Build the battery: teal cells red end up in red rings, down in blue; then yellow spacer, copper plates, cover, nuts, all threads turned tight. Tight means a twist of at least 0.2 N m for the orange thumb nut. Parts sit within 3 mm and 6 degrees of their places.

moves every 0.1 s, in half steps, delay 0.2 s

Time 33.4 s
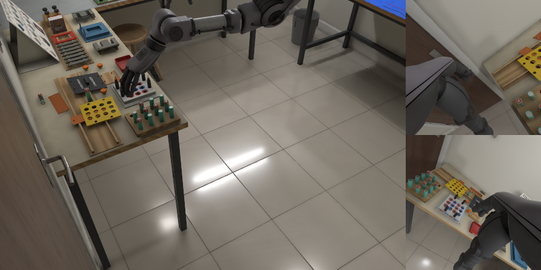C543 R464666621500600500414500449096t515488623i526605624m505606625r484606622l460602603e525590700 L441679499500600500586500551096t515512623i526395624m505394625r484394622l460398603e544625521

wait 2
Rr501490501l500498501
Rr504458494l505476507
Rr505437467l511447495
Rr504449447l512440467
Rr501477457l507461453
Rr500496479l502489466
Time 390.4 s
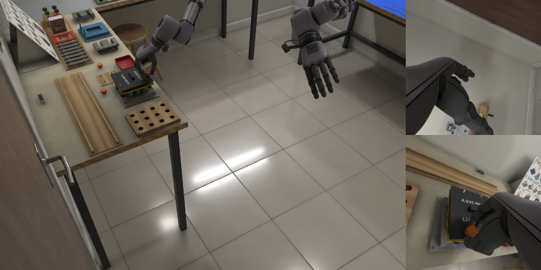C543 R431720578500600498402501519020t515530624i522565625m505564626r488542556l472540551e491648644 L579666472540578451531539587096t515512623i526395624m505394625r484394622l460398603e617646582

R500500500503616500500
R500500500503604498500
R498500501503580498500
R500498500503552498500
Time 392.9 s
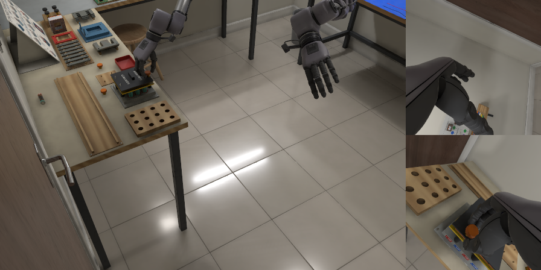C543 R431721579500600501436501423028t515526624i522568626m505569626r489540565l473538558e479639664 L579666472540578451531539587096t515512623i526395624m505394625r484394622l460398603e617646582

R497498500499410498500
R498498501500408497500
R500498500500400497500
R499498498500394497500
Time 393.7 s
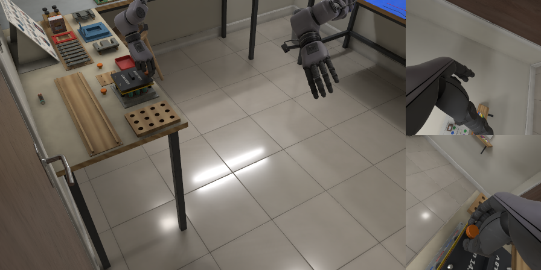C543 R431721580498600500576501435028t515525624i522568626m505569626r489540566l473538559e441633654 L579666472540578451531539587096t515512623i526395624m505394625r484394622l460398603e617646582

R500500497503390498500
R500498497504398499500
R500496497504416499500
R500498500504440499500
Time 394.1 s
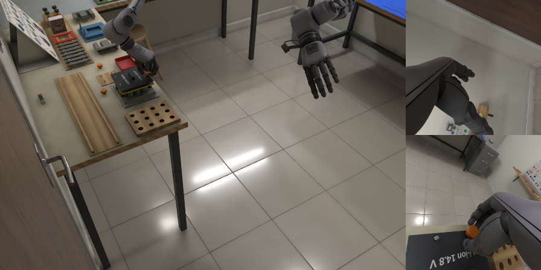C543 R430721579499600499600501501028t515525624i522568626m505569626r489540566l473538559e443640639 L579666472540578451531539587096t515512623i526395624m505394625r484394622l460398603e617646582

R500498500503470500500
hold
hold
hold
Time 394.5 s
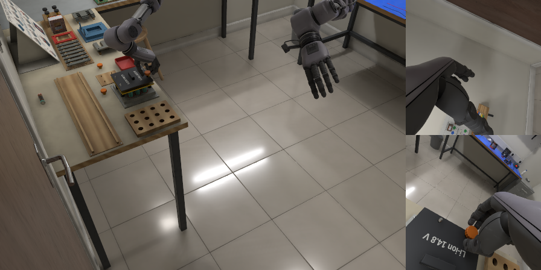C543 R430720579500600499589500545028t515525624i522568626m505569626r489540566l473538559e450645628 L579666471540578451531539587096t515512623i526395624m505394625r484394622l460398603e617646582

Rt500503500i500497500m500497500
R499502498500504500500t500505500i499494500m500494500
R499502498500508500500t500505500
R500500500500514500500t500505500i499494500m500494500
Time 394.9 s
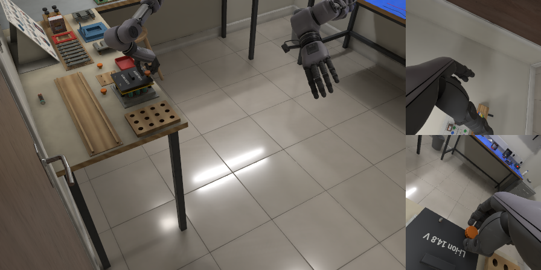C543 R430720579500600500589500545025t515527624i522567626m505567626r489540566l473538559e450646628 L579666472540578451531539587096t515512623i526395624m505394625r484394622l460398603e617646582

R500500500500532500500t501502499i500497499m500498499
R500500500500554500500t501507498i500496499m500497498r500500498l500500498
R500500500500582500500t502509497i500496498m500496497r500500497
R501500502497604500500t501510498i500494498m500495498l500500497
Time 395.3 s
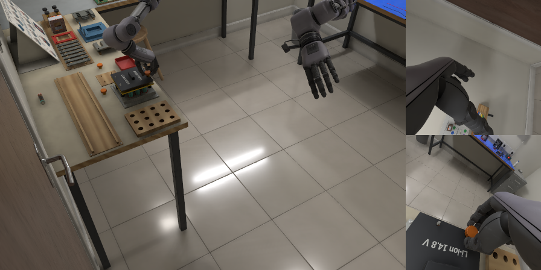C543 R430720579499600500598501522020t514529624i522564626m505564626r489540565l473538559e447643633 L579666472540578451531539587096t515512623i526395624m505394625r484394622l460398603e617646582

R501500502497614500500r500500497
R501500502499618498500r500500497l500500498
R501500502497616500500t502509498l500500498
R501500502497614500500r500500497l500500498
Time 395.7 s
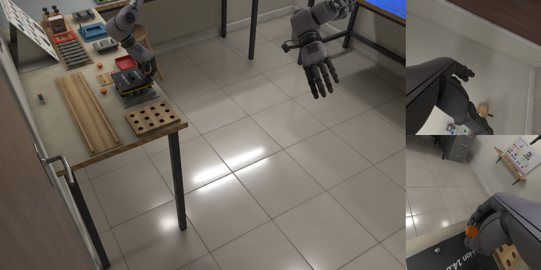C543 R431720579499600501588501452019t514530624i522564625m505564625r489540562l473538556e441636648 L579666472539578451531539587096t515512623i526395624m505394625r484394622l460398603e617646582

R501500502497608500500
R501500502498602501500r500501497l500501498
R503500500498596501500
R503500500500592503500
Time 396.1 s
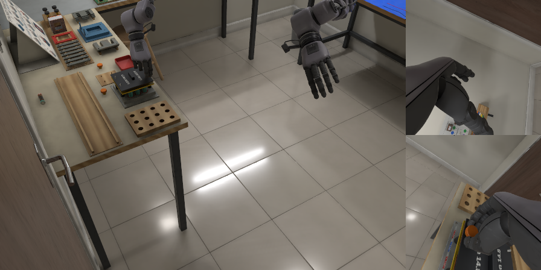C543 R431720579501600501524501403019t515530624i522564626m505564626r489540559l473538554e448631665 L579666472540578451531539587096t515512623i526395624m505394625r484394622l460398603e617646582

R501500502500590503500r500501499l500501498
R503500500500590503500
R502500499500592503500
R502500499500598503500r500501499l500501499
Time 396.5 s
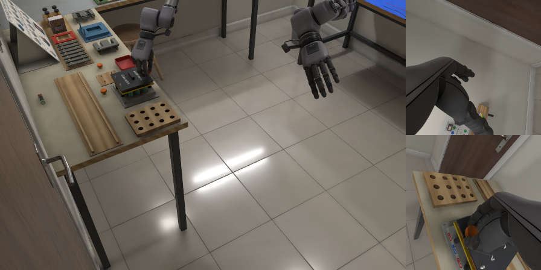C543 R431720579501600500456501410019t515530624i522564626m505564626r488541557l472539552e470636667 L579666471540578451531539587096t515512623i526395624m505394625r484394622l460398603e617646582

R500500500501606502500
R500500500501616502500
R500500500501616502500
R500500500501618502500
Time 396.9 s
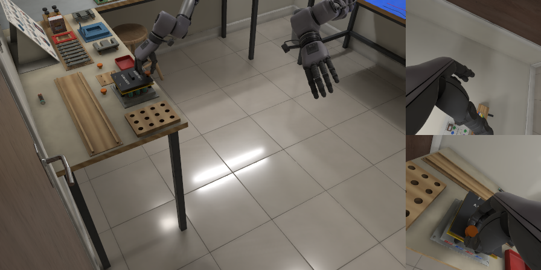C543 R431720579501600499403501475019t515530624i522564626m505564626r488543556l472540550e489644654 L579666472540578451531539587096t515512623i526395624m505394625r484394622l460398603e617646582

R500500500503616500500
R500500500503616500500
R500500500503616500500
R500500500503604500500
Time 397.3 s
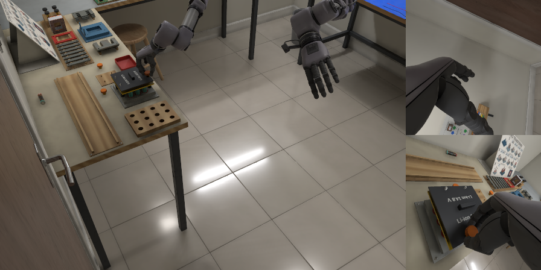C543 R431721578500600498419501559019t515530624i522564625m505564625r488543556l472540550e489650633 L579666472540578451531539587096t515512623i526395624m505394625r484394622l460398603e617646582

R500500500503582498500
R500498500503554498500
R500498500502524499500
R502500499502506499500
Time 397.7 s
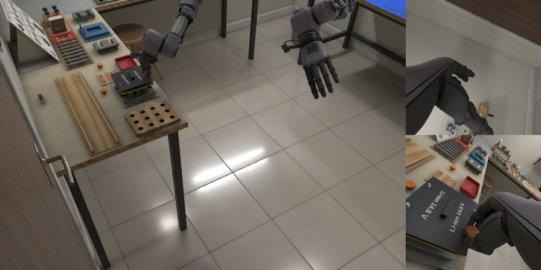C543 R430721578500600499465501594019t514530624i522564625m505564625r488543556l472540550e481652623 L579666472540578451531539587096t515512623i526395624m505394625r484394622l460398603e617646582

hold
hold
hold
hold
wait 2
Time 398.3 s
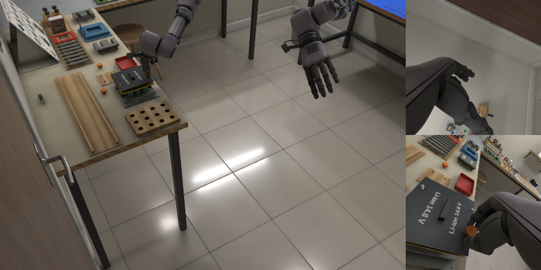C543 R430721578500600500471500596019t515530624i522564625m505564626r488543556l472540550e479652621 L579666472540578451531539587096t515512623i526395624m505394625r484394622l460398603e617646582

R503500500500498500500t501504499i500497499m500498499
R503500500500492500500t500499500i500499500m500499500
R502500499500472500500i500501500m500501500
R502500499500450500500
R502500499500426500500t500499500i500501500m500501500
R502500499498406501500m500502500
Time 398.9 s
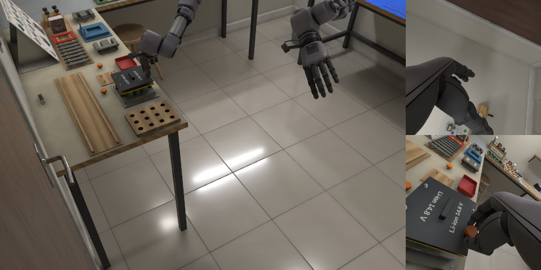C543 R431721578500600500461500592021t515529625i522565626m505564626r488543556l472540550e481652622 L579666472540578451531539587096t515512623i526395624m505394625r484394622l460398603e617646582

R503500500498396501500t500496500i500502500m500504500
R503500500498394501500t500497500i500503499
R500500500498392501500
R501500502498392501500m500500499r500500501l500500501
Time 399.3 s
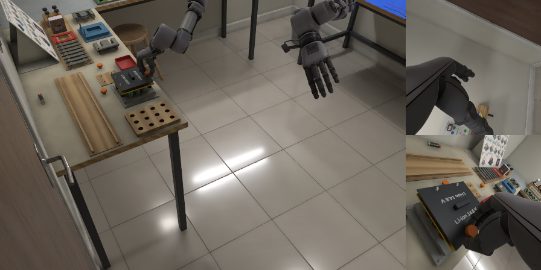C543 R431721578500600500413500549025t515527625i522567626m505567626r488543556l472540550e490650635 L579666472540578451531539587096t515512623i526395624m505394625r484394622l460398603e617646582

R500498503498394501500i500499500r500499505l500499504
R500498503497394500500m500499500r500497506l501497505
R500500503499396498500r500498507l501498506
R500500503499400498500r500499505
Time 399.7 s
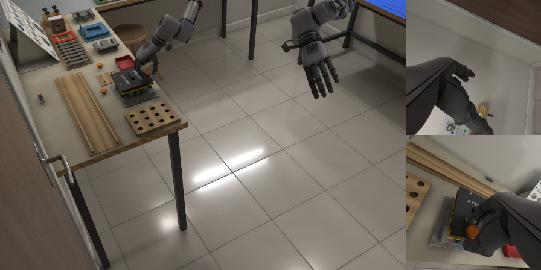C543 R431721578500600501404500471029t515525624i522569625m505569625r488542557l472540552e489644654 L579666472540578451531539587096t515512623i526395624m505394625r484394622l460398603e617646582

R498498501497402500500r500500504l500500504
R497498502497408500500l500500502
R498500501499410498500
R498500501500408497500
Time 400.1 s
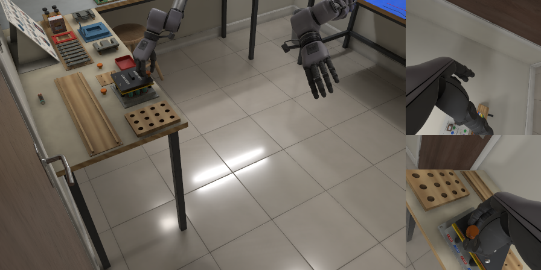C543 R431721579499600500459500409028t515525624i522568625m505568626r489540565l473538559e471637667 L579666472540578451531539587096t515512623i526395624m505394625r484394622l460398603e617646582

R497498500500406497500
R499498498500402497500
R499498498500394497500
R499498498500392497500
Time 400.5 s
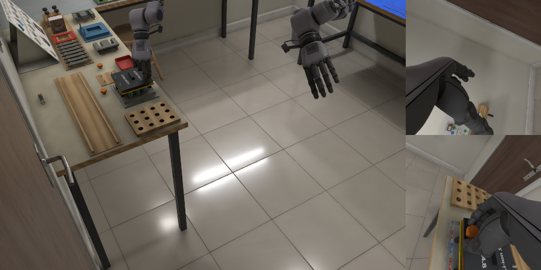C543 R431721579499600500518500402028t515525624i522568625m505568626r489540566l473538559e454632667 L579666472540578451531539587096t515512623i526395624m505394625r484394622l460398603e617646582

R499496498502394496500
R500498500503394498500
R499498498503392498500
R499498498503392498500
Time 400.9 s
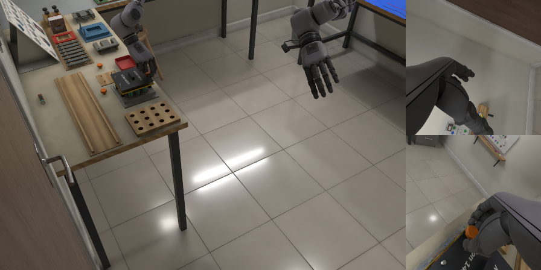C543 R431721579499600499588501452028t515525624i522568625m505568626r489540566l473538559e441636649 L579666472540578451531539587096t515512623i526395624m505394625r484394622l460398603e617646582

R499498498503400498500
R500498500504418499500
R502498499503438500500
R500498500503468500500
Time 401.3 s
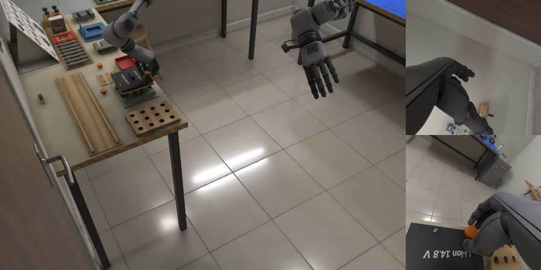C543 R431721579500600498598501519028t515525624i522568625m505568626r489540566l473538559e446643634 L579666472540578451531539587096t515512623i526395624m505394625r484394622l460398603e617646582

hold
hold
hold
Rt500503500i500499500m500497500
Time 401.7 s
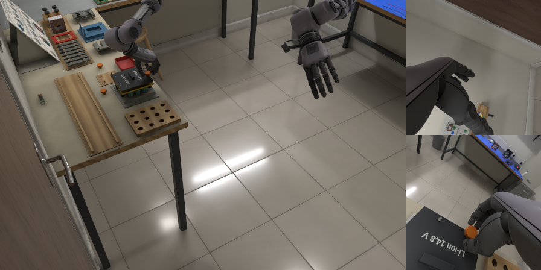C543 R431721579500600500589500546028t515525624i522568625m505568626r489540566l473538559e451646627 L579666472540578451531539587096t515512623i526395624m505394625r484394622l460398603e617646582

R498498501500504500500t500505500i500496500m500494500
R498498501500508500500t500505500
R498500501500514500500t500500499i500496501m500494500
R500500500500532500500i500496500m500499499
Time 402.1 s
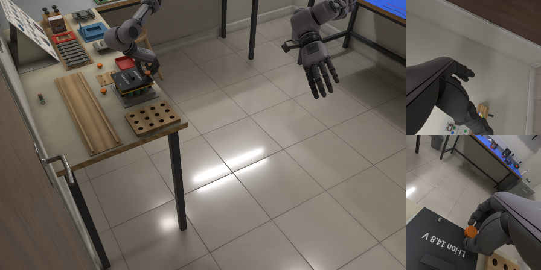C543 R430720579500600500590500544023t515528625i522566625m505564626r489540566l473538559e450646628 L579666472540578451531539587096t515512623i526395624m505394625r484394622l460398603e617646582

R498500501500554500500t501500500i499495500
R500500503500582500500t501505500i500498499m500497499
R500500500498604501500t501510498i500497498m500494498r500500498l500500498
R500500500497614500500t501510498i500497498m500493498r500500497
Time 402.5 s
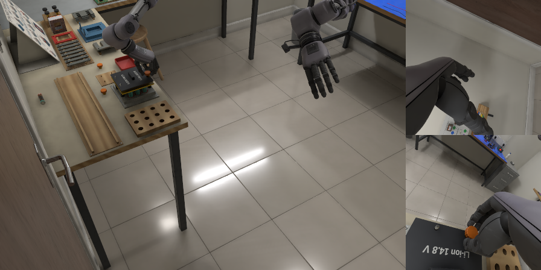C543 R431721579500600500599500514022t515527624i522563626m505564625r489540566l473538559e446643633 L579666472540578451531539587096t515512623i526395624m505394625r484394622l460398603e617646582

R500500500497616500500i500496499l500500497
R500500500497618500500r500500497
R501500502497614500500r500500497l500500498
R501500502497608500500l500500498
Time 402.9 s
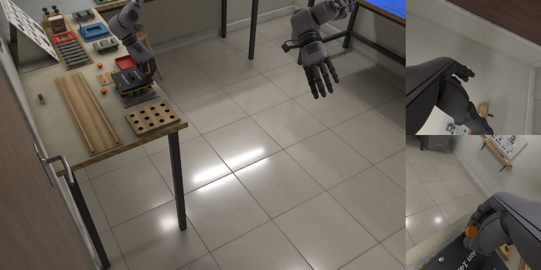C543 R431721579499600501575501434020t515529624i522563625m505563626r489540563l473538556e441634653 L579666472540578451531539587096t515512623i526395624m505394625r484394622l460398603e617646582

R501500502498604501500t500508498r500500497l500500498
R501500502498598501500
R501500502498592501500r500501497l500501498
R501500502500590503500
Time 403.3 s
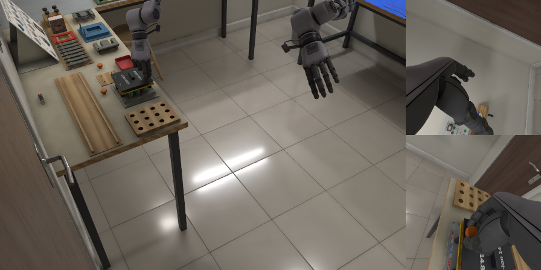C543 R431721579501600500497501400020t515529624i522563625m505564626r489540559l473538554e459633668 L579666471540578451531539587096t515512623i526395624m505394625r484394622l460398603e617646582

R501500502500590503500
R501500502500590503500m500492497r500501499l500501498
R501500502501596502500
R500502500501606502500
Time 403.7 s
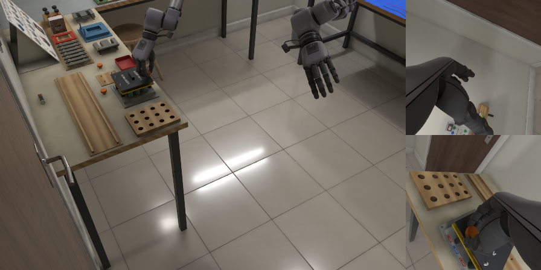C543 R431721579501600500442500418020t515529624i522564626m505564626r488541557l473539552e474638666 L579666471540578451531539587096t515512623i526395624m505394625r484394622l460398603e617646582

R500500500501614502500
R501500502501616502500
R501500502501618502500
R501500502503618500500
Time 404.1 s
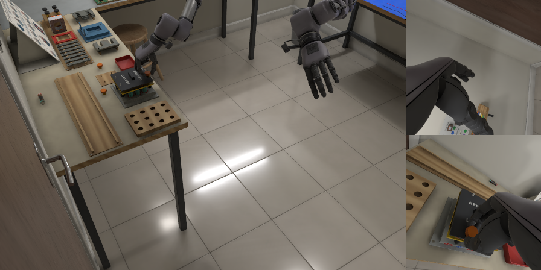C543 R431721578501600499401500484020t515529624i522563625m505564626r488542556l472540551e489644654 L579666472540578451531539587096t515512623i526395624m505394625r484394622l460398603e617646582

R501500502502620499500
R501500502502616499500
R503500500503608500500
R503500500504584499500
